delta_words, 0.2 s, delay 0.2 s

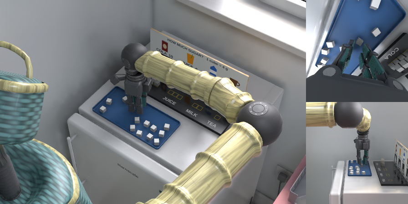R -59 1343 1136, 1 100 -1, 32 0 95, 25. Base. Camera 2236, 0 76 65, 100 0 0

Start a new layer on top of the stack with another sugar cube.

R down 13 away 1 tipaway 0 close 11 B500500500
